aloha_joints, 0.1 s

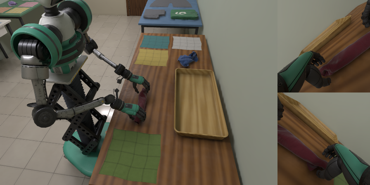R joints 0 31 -42 104 -23 -45 61, 425 -116 812, 28 2 -96, 96 8 28, 55, tips 15 12 125, 21 82 125, 4 82 125, -13 83 122, -27 84 109. L joints -8 25 -32 106 -23 -43 51, 419 126 813, 28 -1 -96, -96 6 -28, 56, tips 14 -11 125, 21 -83 126, 4 -83 125, -13 -83 122, -27 -84 109. Torso joints 380. Base. Camera 575 -858 1680, -14 74 -66, 99 15 -3
[-0.138, 0.442, -0.565, 1.845, -0.409, -0.747, 0.895, 0.59, 0.014, -0.011, 0.125, 0.021, -0.083, 0.126, 0.004, -0.083, 0.125, -0.013, -0.083, 0.122, -0.027, -0.084, 0.109, -0.002, 0.549, -0.735, 1.820, -0.402, -0.793, 1.068, 0.58, 0.015, 0.012, 0.125, 0.021, 0.082, 0.125, 0.004, 0.082, 0.125, -0.013, 0.083, 0.122, -0.027, 0.084, 0.109, 0.380, 0.000, 0.000, 0.000]

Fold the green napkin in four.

[-0.127, 0.457, -0.569, 1.872, -0.359, -0.787, 0.868, 0.65, 0.015, -0.008, 0.124, 0.021, -0.086, 0.126, 0.004, -0.086, 0.125, -0.013, -0.086, 0.122, -0.027, -0.087, 0.109, 0.008, 0.561, -0.737, 1.846, -0.356, -0.824, 1.041, 0.64, 0.015, 0.008, 0.125, 0.021, 0.085, 0.125, 0.004, 0.085, 0.125, -0.013, 0.086, 0.122, -0.027, 0.086, 0.109, 0.380, 0.000, 0.000, 0.000]
